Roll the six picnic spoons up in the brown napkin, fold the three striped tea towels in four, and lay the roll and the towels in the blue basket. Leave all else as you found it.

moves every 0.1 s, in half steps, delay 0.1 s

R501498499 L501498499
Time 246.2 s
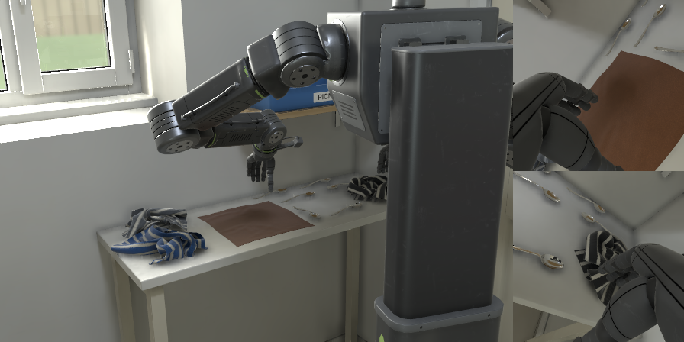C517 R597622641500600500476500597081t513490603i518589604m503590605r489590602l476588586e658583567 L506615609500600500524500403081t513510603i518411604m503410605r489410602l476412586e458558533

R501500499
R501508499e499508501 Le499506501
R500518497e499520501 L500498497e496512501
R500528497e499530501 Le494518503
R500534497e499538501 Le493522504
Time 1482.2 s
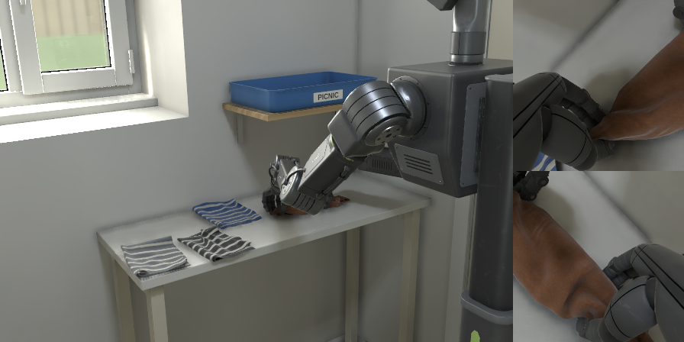C517 R550651663494600497434498575027t513522604i517560605m503561605r489560603l477560592e629604602 L517651648506600505537502407011t514468601i517447604m504443604r489444602l477442592e528601550

Rt500509498m500496500r500496500l500497500 Lt499505502i500499500l500504500
Rt500505499i500496500m500498500 Lt499505502m500502501r500503500l500503500
R500502497t500502500i500497500r500496499 Li500499501l500502500
Rt500502500m500499500r500496499l500498500 L501502499t500503501
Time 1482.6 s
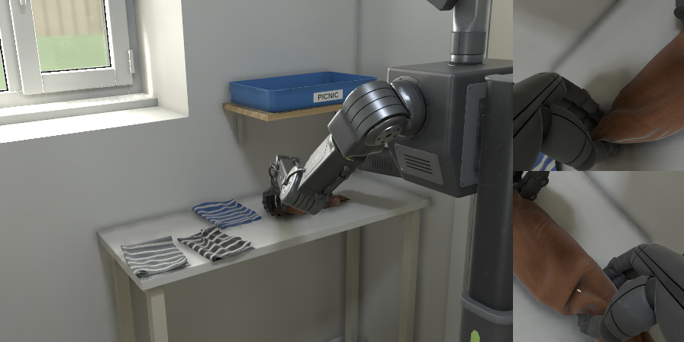C517 R550651663494600497434498575024t513523604i518560605m504559605r489558603l477557592e629604602 L517651648506600505537502407015t513473603i517446604m504445604r489449603l477447592e528601550

Rt499501500i500498500 Lr500501500l500501500
R501502499t499500500 Lm500501500r500502500l500502500
Ri500499500 L502502496
Lr500501500l500501500
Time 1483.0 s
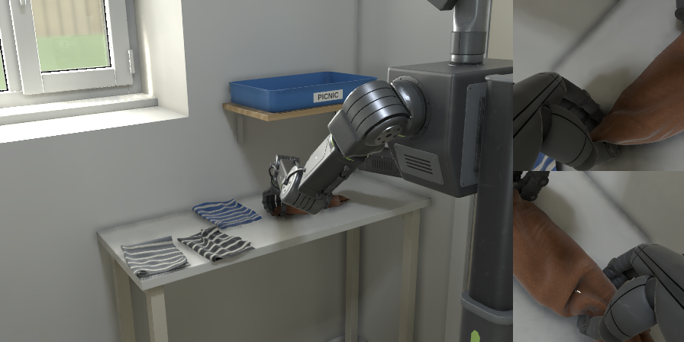C517 R550651663494600497434498575025t513522604i518559605m504558605r489557602l477556592e629604602 L517651649506600505537502407016t513474604i517446605m504445605r489451603l476449592e528601550

Rt499500500m500501500r500499500l500502500 Lt500503501i500498500m500499501r500496500l500496500
Rt499498500r500502500l500504500 L501500499t500505501i500496500m500496501r500492500l500492500
Ri500500501r500503500l500505500 Lt500506501i500495500m500495501r500492499l500492500
R501500499t499498501m500501501 Lt500506500r500493500l501493500
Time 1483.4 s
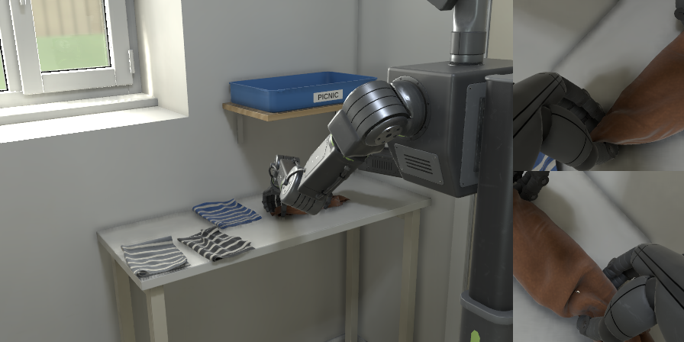C517 R550651663494600497434498575025t513521604i518559605m504559605r489558603l477559592e629604602 L517651648506600505537502407019t513476604i517443605m504445605r489446602l476444592e528601550

Rt499498501 Lt500506500m500495500
R501502499i500499500 Lt500505500
Ri500499499 Lt499504501l500499500
Rt499501500i500497499m500499500r500498500l500498500 L500502497t500500501i500501500m500499501r500503500l500503500
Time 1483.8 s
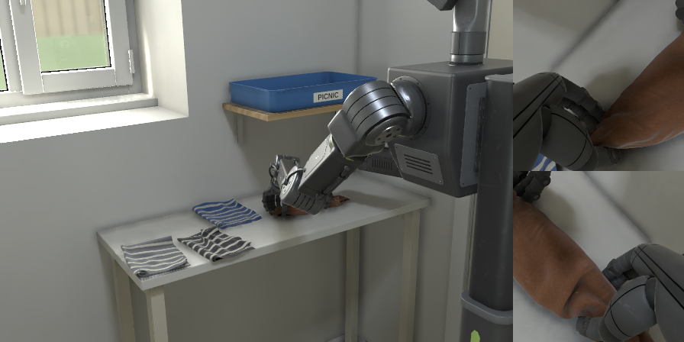C517 R550651663494600497434498575027t513520605i518560606m504559605r489560603l477561592e629604602 L517651648506600504537502407027t513480604i517441605m504440605r489441602l477439592e528601550

R501502499m499500500l500499500 Lt500492499i500505499m500502500r500505500l500505500
Rt500507499i500495499m500499500r500493500l500494499 Lt501485496i500508498m500505499
Rt501513497i500491498m500497499 L501502499t501481495i500509498m500506499r500503500l500503500
Rt501519495i500489498m500495499 Lt501488496r500502500l500502500
